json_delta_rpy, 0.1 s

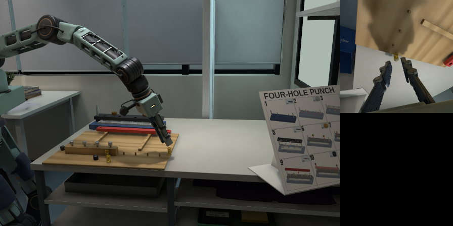R 734 -264 74, 39 17 -90, -41 91 0, 28. Base. Camera 684 -1317 439, 6 97 -25, 100 -7 -2

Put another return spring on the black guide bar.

{"arm": {"position": {"x": 1.6, "y": 1.0, "z": -3.5}}}
